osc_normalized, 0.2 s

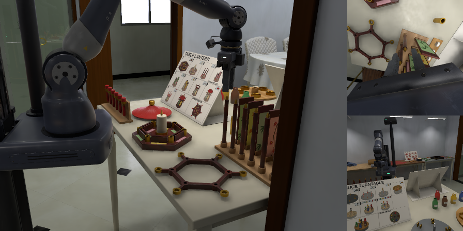R 564 77 232, 0 0 -100, 62 78 0, 33. Base. Camera 216 -892 483, 16 93 -33, 99 -16 1

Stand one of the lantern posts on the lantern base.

[-0.002, -0.002, -0.089, 0.000, 0.000, 0.000, 0.40, 0.000, 0.000, 0.000]
